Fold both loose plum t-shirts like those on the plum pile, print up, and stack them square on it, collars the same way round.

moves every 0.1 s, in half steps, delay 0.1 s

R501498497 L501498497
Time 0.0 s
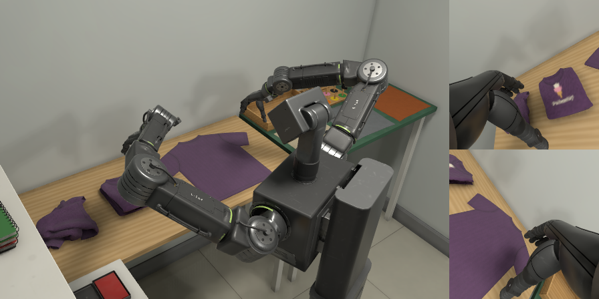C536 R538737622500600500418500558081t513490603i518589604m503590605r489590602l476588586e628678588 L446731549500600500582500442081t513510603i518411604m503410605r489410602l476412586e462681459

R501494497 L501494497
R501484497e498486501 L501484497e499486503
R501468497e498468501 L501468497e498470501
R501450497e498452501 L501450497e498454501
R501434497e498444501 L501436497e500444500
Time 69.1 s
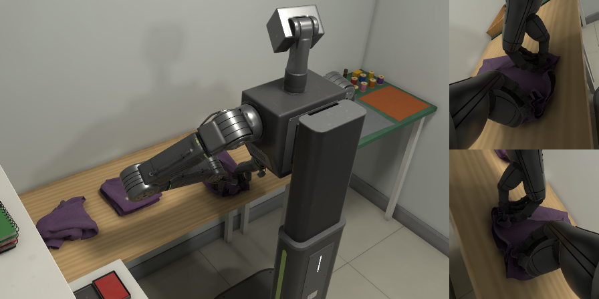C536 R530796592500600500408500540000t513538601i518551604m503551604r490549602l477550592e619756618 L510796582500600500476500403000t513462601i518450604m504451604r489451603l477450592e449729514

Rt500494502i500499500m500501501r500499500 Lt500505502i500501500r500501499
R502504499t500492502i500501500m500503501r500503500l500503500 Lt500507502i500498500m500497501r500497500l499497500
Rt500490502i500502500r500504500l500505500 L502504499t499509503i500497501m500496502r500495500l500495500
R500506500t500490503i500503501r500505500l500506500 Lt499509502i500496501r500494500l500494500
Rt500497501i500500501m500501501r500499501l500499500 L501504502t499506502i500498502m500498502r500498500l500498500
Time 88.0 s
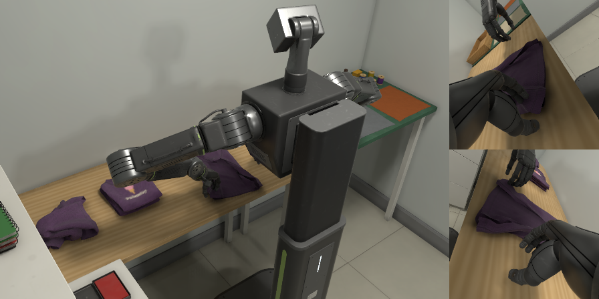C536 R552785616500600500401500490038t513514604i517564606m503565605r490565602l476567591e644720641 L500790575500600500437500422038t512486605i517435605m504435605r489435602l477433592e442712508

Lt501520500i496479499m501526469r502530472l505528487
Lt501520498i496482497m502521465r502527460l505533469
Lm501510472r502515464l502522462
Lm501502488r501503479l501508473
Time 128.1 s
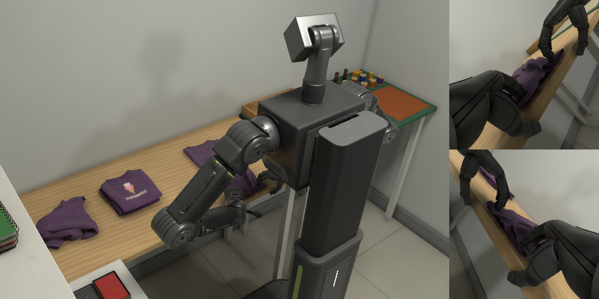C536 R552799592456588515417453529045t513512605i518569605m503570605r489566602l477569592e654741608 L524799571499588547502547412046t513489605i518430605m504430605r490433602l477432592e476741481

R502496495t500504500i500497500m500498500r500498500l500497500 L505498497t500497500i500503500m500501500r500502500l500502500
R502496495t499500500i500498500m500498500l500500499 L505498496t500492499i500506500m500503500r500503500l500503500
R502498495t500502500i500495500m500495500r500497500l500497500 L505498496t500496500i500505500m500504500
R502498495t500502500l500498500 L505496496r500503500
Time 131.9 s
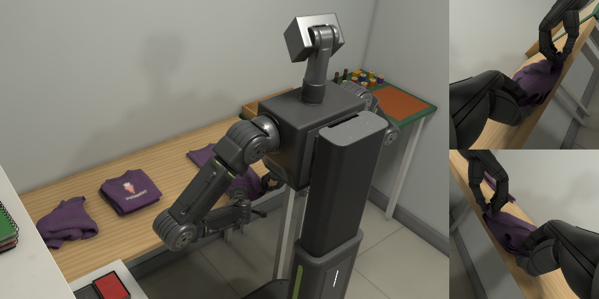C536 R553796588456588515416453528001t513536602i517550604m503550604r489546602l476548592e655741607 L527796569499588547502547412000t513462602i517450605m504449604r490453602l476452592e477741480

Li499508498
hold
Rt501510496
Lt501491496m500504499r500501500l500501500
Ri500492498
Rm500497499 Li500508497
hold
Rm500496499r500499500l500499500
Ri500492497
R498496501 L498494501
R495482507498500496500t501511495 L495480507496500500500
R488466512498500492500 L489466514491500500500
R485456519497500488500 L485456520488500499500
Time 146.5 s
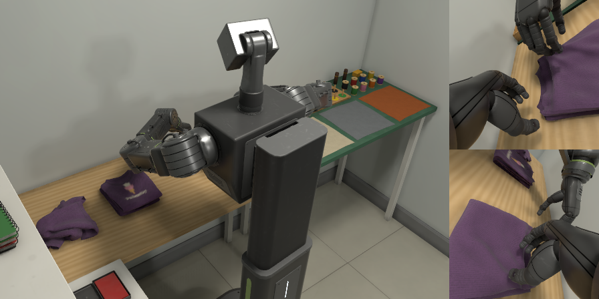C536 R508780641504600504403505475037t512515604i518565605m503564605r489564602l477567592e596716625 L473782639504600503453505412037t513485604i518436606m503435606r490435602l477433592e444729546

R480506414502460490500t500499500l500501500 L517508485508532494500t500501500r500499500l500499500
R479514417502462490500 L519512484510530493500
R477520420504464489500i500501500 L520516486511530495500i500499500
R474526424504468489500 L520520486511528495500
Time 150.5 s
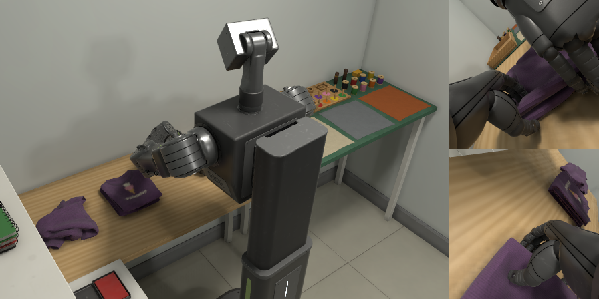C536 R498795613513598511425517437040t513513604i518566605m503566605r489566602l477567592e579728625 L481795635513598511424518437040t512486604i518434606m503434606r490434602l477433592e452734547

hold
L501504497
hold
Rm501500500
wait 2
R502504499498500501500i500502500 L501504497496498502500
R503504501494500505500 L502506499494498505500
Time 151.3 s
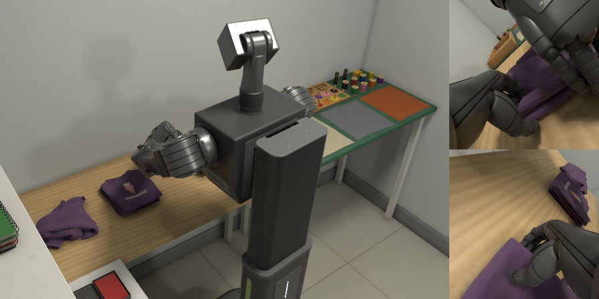C536 R498795613513599511425517437040t513513604i518565605m504566605r489566602l477567592e579728625 L481795635513599511424517437040t512487604i518434606m503434606r490434602l477433592e452734547

R503504501493500508500t499501501i499502500 L502506499492498506500
Lt501501501
R502504499t500503500i500499500m500499500r500495500l500495500 L501502497t501497500i500502499m500502499r500505500l500505500
R503504501t501510498i500495499m500497499r500494500l500494500 L502502499t501488498i500507499m500504499r500506500l500506500
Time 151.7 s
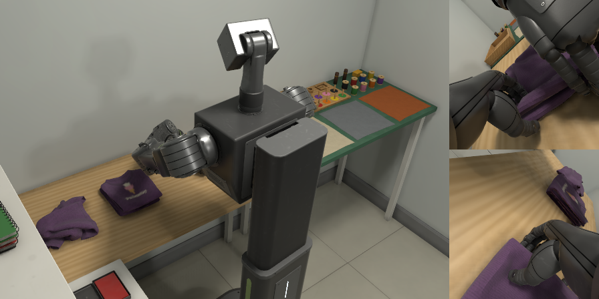C536 R498795613510599508424513436040t513513605i518565605m504566605r489566602l477567592e581728625 L481795635511599508424513436040t512487604i518435606m503434605r490434602l477433592e453732549

R504504503t501515497i500491499m500495499r500494500 L504504500t502480496i499510498m500506499
R504504503501500497500t502521495i500489499m500494499l500497500 L505502502502500499500t502479495i499511498m500506499r500504500l500503500
R505502502503500496500t501519495i500491499m500494499r500497500l500497500 L504502500t501485496i499510498m500506499r500504500l500504500
Rt501516495i500492498m500495499r500496500l500496500 L503502501504500498500t500490497i500509498m500506499r500505500l500505500
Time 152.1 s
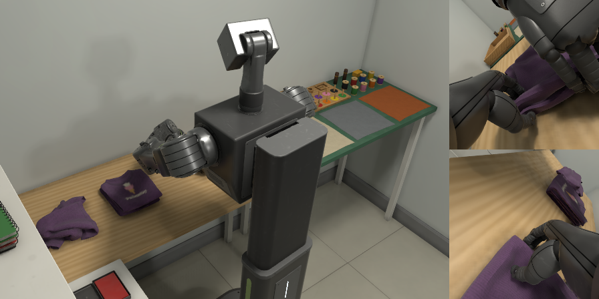C536 R499795614510599508424513436025t513523603i517559604m504561604r489560602l477562592e581728625 L482795636510599508424513436018t514471602i517442604m503440604r490440602l477438592e453732549

R504502500503500496500t501512496i500492498m500495499r500495500l500495500 L503504501503500496500i500508499r500505500l500505500
R505502502503500496500t501509498i500493499m500495500r500495500l500496500 L504504500503500496500t500495499i500507499m500505500r500504500l500504500
R505504502503500496500l500497500 L504502500503500496500t500494499i500507499m500504500r500504500l500503500
R505504502505500496500t501508498i500493499m500496500r500497500l500497500 L504502500503500496500t500493498i500507499m500505500l501503500
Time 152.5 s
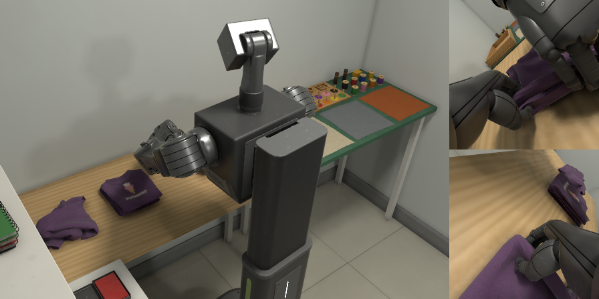C536 R499795615512599509424515436009t513533601i517553604m504556604r489555602l477557592e581728625 L482795637512599509425515436007t514465600i517447604m503444604r490445602l476444592e454733550

R505504502t501509497i500492498m500495499r500496500l500496500 L504504500503500496500i500508498r500503500l501503500
R506504504505500496500t501510497 L505504502503500496500t500492497i500509498m500505499r500503500l500503500
R506504504i500491498m500495499r501496500l500497500 L505504502503500496500t500491497r500503500l500503500
R506504504503498496500 L505504502503500496500m501505499r500503500
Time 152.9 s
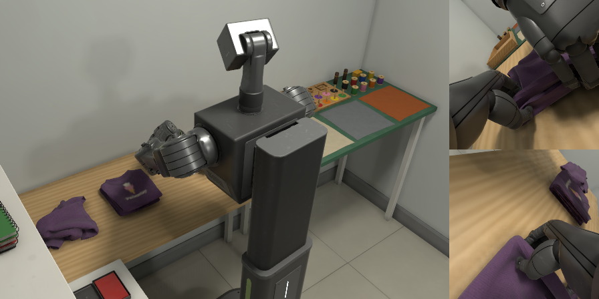C536 R500795615513598511425518437006t513534601i518552604m504553604r489552602l477553592e581727625 L483795637514598511425518436005t514465601i517448604m503447604r490448603l477447592e455733550

R505504502503498496500t502511496m500495499r500497500l500498500 L504504500503500496500t500490496i500509497l500502500
R504504500505500496500i499490497r500497500l500498500 L502502499503500496500r500502499
R504504498505500496500t502512495m500495498 L501502497503500496500t500489496i499510497m500504499
R502504499505500496500m500495498r500497499l500498500 L501504497503500496500
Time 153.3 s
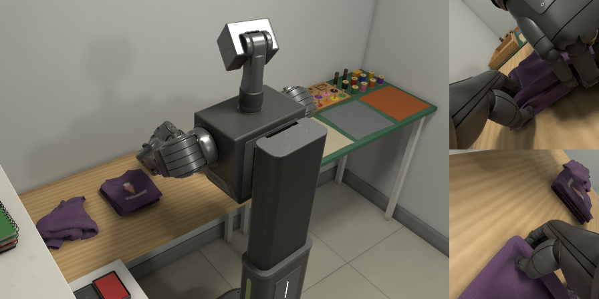C536 R501795616515598513425520437005t513534602i518552605m504552605r489550603l476550592e581727625 L483795638516598512425520437004t515465601i518448605m504448604r490451603l477450592e456733550

R502504499503500496500i500490497 L501504497m500505499r500502500l500501500
Rt502513495 Lt500489496i500511497
Lm500505498
Lt500488495m500505498r500502500l500501500
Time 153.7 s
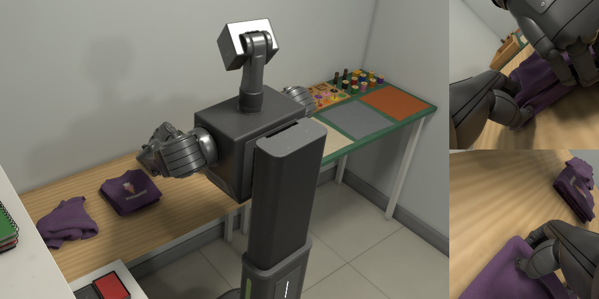C536 R501795616517597515426523437005t513534602i518551605m504552605r489548603l476548592e580727625 L483795638518597514426522437004t515465602i517448605m504449605r489452602l477451592e456734549

Ri499489496m500494498 Li499512496l500501500
Rr500498500 Lm500505498
hold
hold
Ll500501500
Rt502514494
Rl500499500
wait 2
R504494498498500501500 L502492499499498503500
R504484500496500502500 L502482499498498505500
R505472502495500504500 L504472500496498506500t500487495e473482500
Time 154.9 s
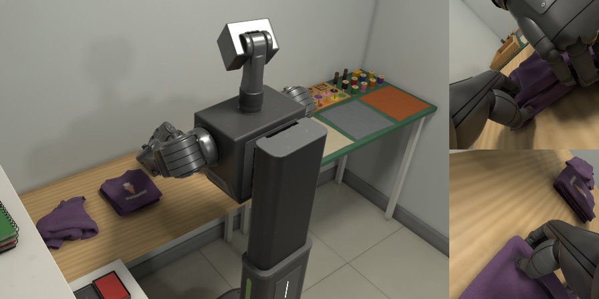C536 R501795616517597514426522437005t513534602i518551605m504551605r489548603l476548592e580727625 L484795638517598514426522437004t515465602i517448605m503449605r489453603l476453592e456734549

R505464502495500507500r501498499 L504464500497500508500m501505498r500502500e468470507
R506458499493500508500 L506458499495500507500e468460511
R505454497493500508500 L504454498493500508500
R504454500493500508500 L504454498493500508500m500506498
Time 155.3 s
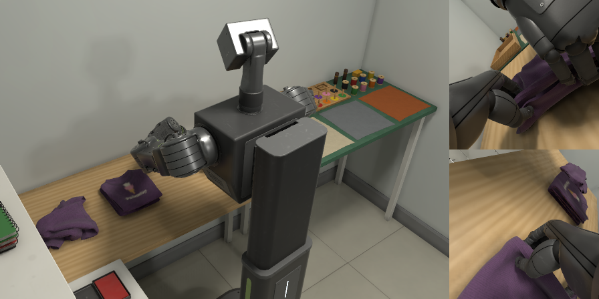C536 R502791616514598512425518436004t513534602i518551605m504551605r490547603l476547592e583725626 L484790638513598512425518436003t515465602i517448606m504450605r489454603l476453592e451730549

R504456500491500509500 L504454500493500508500
R504460500493500508500 L504458500493500508500l500501500
R503462501493500508500 L504462498493500508500t500486494i500513495
R502474499
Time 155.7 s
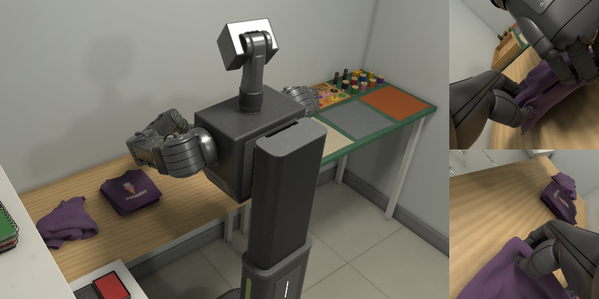C536 R502784617510599507424512436004t513534602i518551605m504551605r490547602l476547592e586722627 L485784639509599508425512436003t515465602i517448606m503450605r489455603l476453592e448725551

L501484497
Li500513496
hold
hold
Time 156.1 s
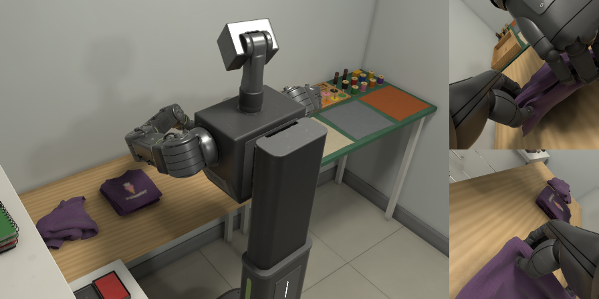C536 R502781617507600505424509435004t513534602i518551605m504551605r490547602l476547592e587721627 L485780639506600506424509435003t515465602i517448606m503450605r489455603l476454592e447723552

R501498497 Lr500501500
R501494497 L500496496i499513495m500506498
R501480497499502503500 L501480497499500503500
R503462496498504505500 L503462496497502504500
R504446498496504506500 L504446498495502507500t500485494l501501500
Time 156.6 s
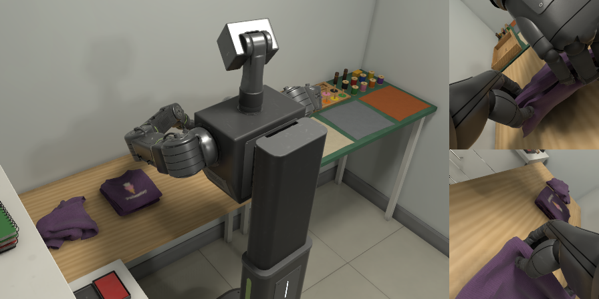C536 R502779617507600505424508436004t513534602i518551605m504551605r490547602l476547592e588721627 L485779639506600506424508435003t515466602i517449606m503451605r489455603l476454592e447722552

R505438497495504507500 L504438498495502507500r500501499
R504434498493504508500 L505434497495502507500
R504434498493504508500 L503432496495504507500i500514495e492454515
R500432496495504507500 L500430496494504505500r500501500e493456512
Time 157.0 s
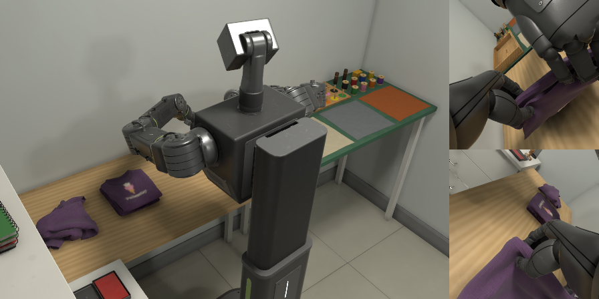C536 R503771617503600503422504437004t513534602i518551605m504551605r490547602l476547592e591717627 L485771639503600503423504436003t515465603i517449606m503451605r489456602l477455592e445717554

R496430493 L496428493e486454509
R487426486 L489424486496502502500t500484493
R479422479 L479422479
R468424471 L468424471500502500500
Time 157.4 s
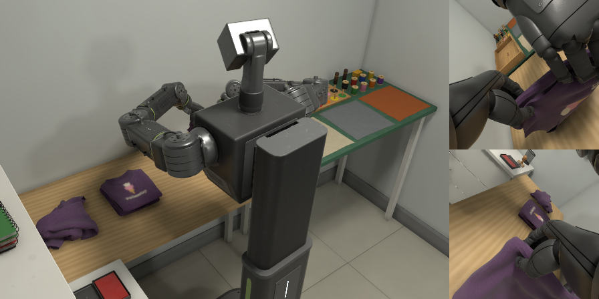C536 R502759616500600500421500439004t513534602i518551605m504551605r490547602l476547592e593713628 L485759638500600500422500437003t515466603i518449606m503451605r489456602l477455592e442710555

R462430463 L460430464500502500500m501506497
R457444461 L456444459500502500500
R455458458 L454458456
R451470455 L451470455
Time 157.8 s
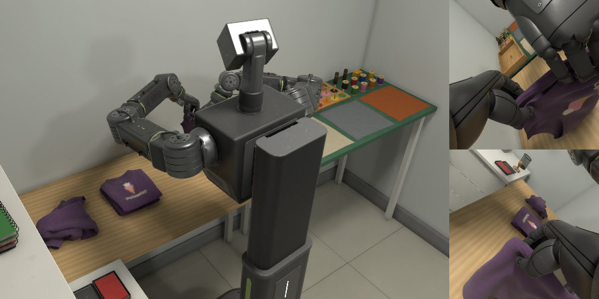C536 R496748611500600500421500439004t513534602i518551605m504551605r490547602l476547592e587712630 L479748633500600501422500438003t515466603i518449606m504451605r489456602l477455592e435705551

R446478453499500503500e437508513 L446478453
R440482449 L440482449
R436484447 L435484445e452492448
R432486442 L429486441e452492443
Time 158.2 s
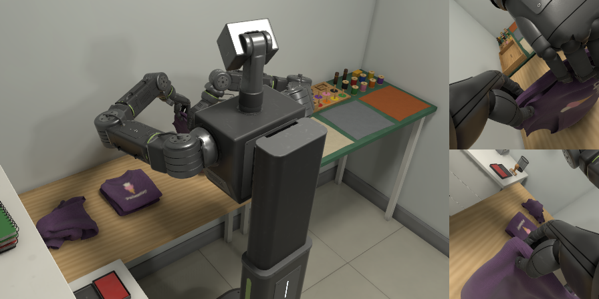C536 R487745604500600500421500439004t513534602i518551605m504551605r490547602l476547592e577714632 L470745626500600501422500438003t515466603i518449606m504451605r489457602l477455592e427704544

R427486438 L425488438e454496438
R425488437 L425490437e457500434
R422488436e398498496 L422492436e459498433
R421490434e400486495 L421492434
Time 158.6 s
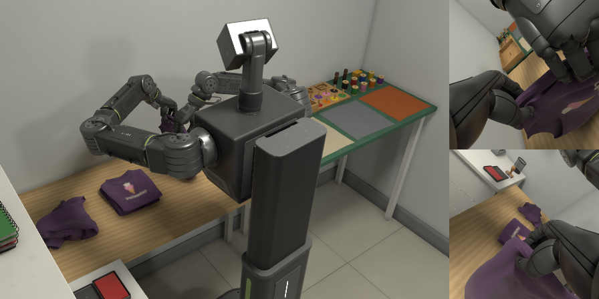C536 R476743595500600500421500438004t513534602i518551605m504551605r490547602l476547592e563716633 L458743617500600501422500438003t515466603i518449606m504451605r489457602l477455592e419703534

R422492436e400486491 L422494436
R422494436 L423494438
R425496438 L425496438
R428496439 L426496440
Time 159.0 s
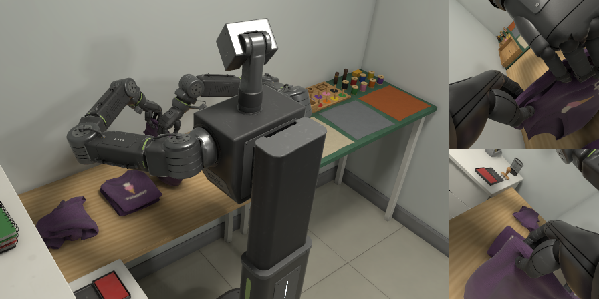C536 R463742585500600500421500438004t513534602i518551605m504551605r490547602l476547592e548714632 L446742607500600501421500438003t515466603i518449606m504451605r489457602l477455592e413702523

R432498442 L429498441
R433498444 L432498442
R433498446 L433500446
R433498446 L436500447
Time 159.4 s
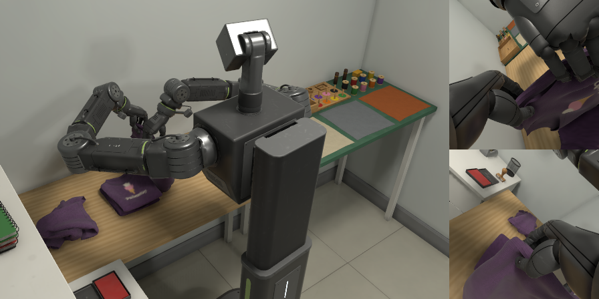C536 R452742577500600500421500438004t513534602i518551605m504551605r490547602l476547592e534714628 L434742598500600501422500438003t515466603i518449606m504451605r489457602l477455592e410703513

R436498447 L437500448e491494453
R439500448 L439498448e492492455
R440500449 L440498449e493494459
R443500452 L442500450e494494461
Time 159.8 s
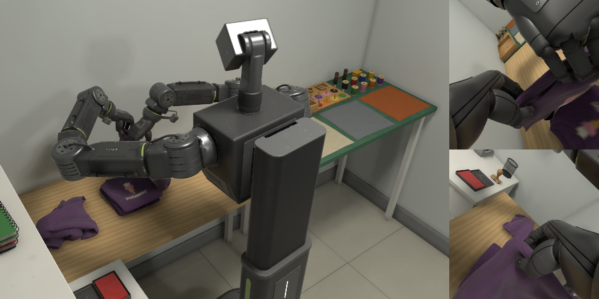C536 R441742568500600500421500438004t513534602i518551605m504551605r490547602l476547592e522714621 L424742590500600500422500438003t515466603i518449606m504451605r489457602l477455592e408702505

R444500454 L444500454e494486465
R445500456 L445502456e495482467
R448500457e449478458 L446500457e495484471
R449502458e450466462 L449502458e497488475
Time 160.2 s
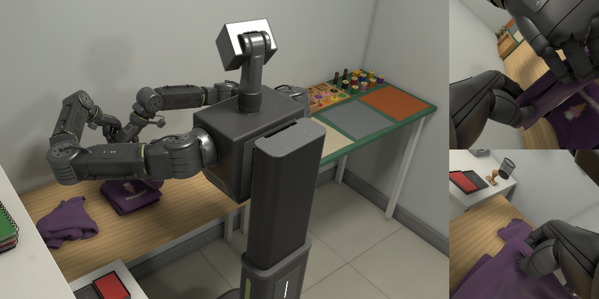C536 R432742561500600500421500438004t513534602i518551605m504551605r490547602l476547592e513713614 L414743583500600500421500438003t515466603i518449606m504451605r489457602l477455592e407701498

R452502461e454458465 L451502459e496490478
R453502463e456456464 L454502460e497484479
R459502466e460460464 L458502465e496486482
R471500476e472472474 L472500474
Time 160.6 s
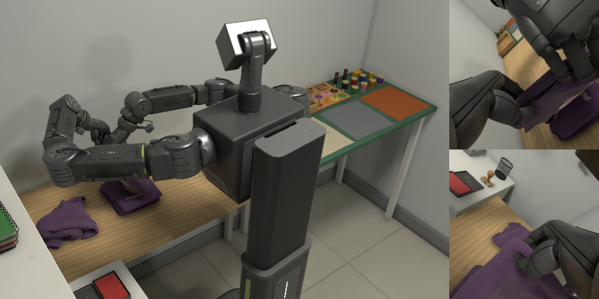C536 R423743555500600500421500438004t513534602i518551605m504551605r490547602l476547592e505707609 L406743577500600500421500438003t515465603i518449606m504451605r489457602l477455592e406699494

hold
hold
hold
hold
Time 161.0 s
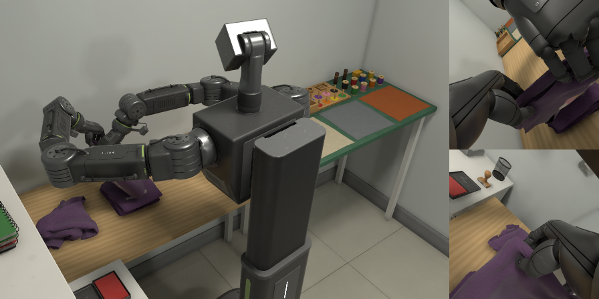C536 R420743552500600500421500438004t513534602i518551605m504551605r490547602l476547592e502703606 L403744574500600500421500438003t515465603i518449606m504451605r489457602l477455592e406697492

L502498499
hold
hold
R505498502
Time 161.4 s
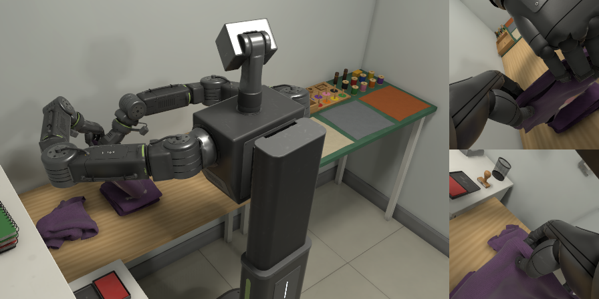C536 R420743552499600500421499438004t513534602i518551605m504551605r490547602l476547592e502703606 L403744574500600500422500438003t515465603i518449606m504451605r489457602l477455592e406697492

hold
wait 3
R504498498
R504498498497500504500 L504498500497500504500
R506498499494500510500e509494514 L505498502494500510500e496482511
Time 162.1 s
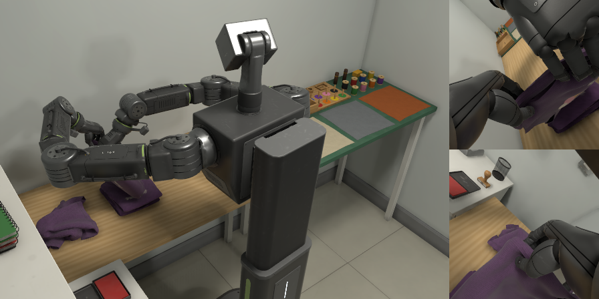C536 R421743553499600500421499439004t513534602i518551605m504551605r490547602l476547592e502703606 L403744574500600500421500438003t515465603i518449606m504451605r489457602l477455592e406697492

R507500501488500517500 L505500502488500517500
R508500503485500520500e525510528 L506500504484500521500
R508502503481500525500 L508500503481500525500e499472521
R508502503479500526500 L508500503480500528500e499466525
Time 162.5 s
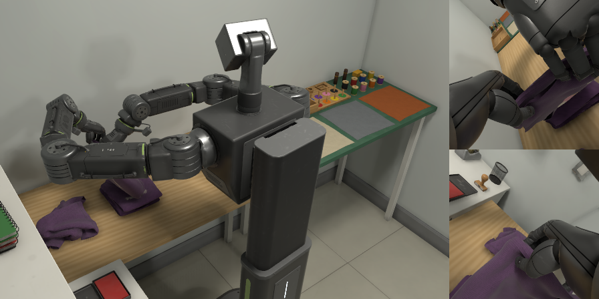C536 R421743553493600495422491439004t513534602i518551605m504551605r490547602l476547592e505704609 L403744574493600495422492438003t515466603i518449606m504451605r489457602l477455592e406695493

R507504501478500528500 L508500503479500530500e499460530
R507502501478500528500 L506500504477500531500e502454537
R508504503477500531500 L506500504477500531500e503452543
R508504503477500531500 L508500503477500531500e506448544
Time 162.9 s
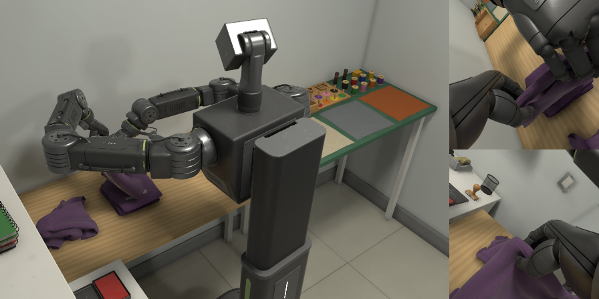C536 R421744553478596484424473441004t513535602i518551605m504551605r490547602l476547592e511710613 L403744574478596484424473440003t515466603i518449606m504451605r489457602l477455592e406689497

R510504502477500531500 L508500503477500531500
R507504501477500531500 L508502503477500531500m500506498e510454548
R507504501477500531500 L508502503477500531500e514450551
R506504499478500528500 L506502504479502530500e516448552
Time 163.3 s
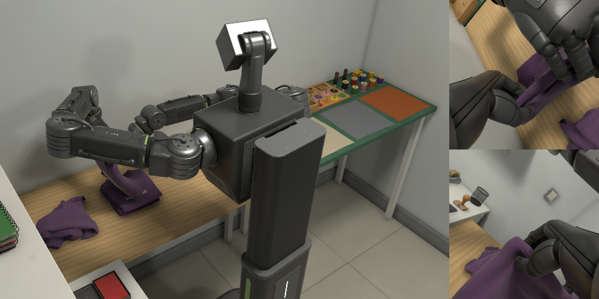C536 R421744553463589473430454445004t513535602i518551605m504551605r490547602l476547592e517718615 L404744575463589473431454445003t515466603i518449606m504451605r489457602l477455592e407681503

R507504501480500528500 L505502502480500528500l500501500
R507502501483500524500 L505502502483500524500r500501500e517468548
R506502499485500520500e520538490 L504500500485500520500
hold
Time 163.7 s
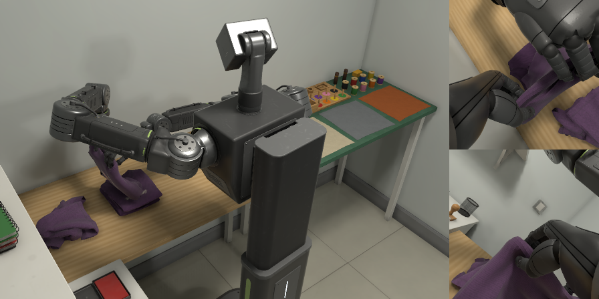C536 R421745553450579464439438451004t513535602i518551605m504551605r490547602l476547592e522725615 L404745575450579464439438451003t515466603i518450606m504452605r489457602l477456592e409674511

R504500498
hold
hold
hold
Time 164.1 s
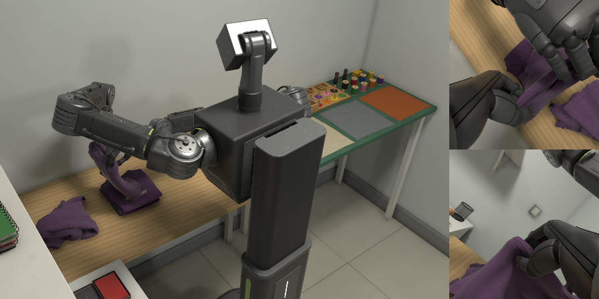C536 R421745553446575461442433453004t513535602i518551605m504551605r490547602l476547592e524728614 L404745575446574461442433454003t515466603i518450606m504452605r489457602l477456592e410672513

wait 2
L504500500
R505496497 L507500501
L508500503
hold
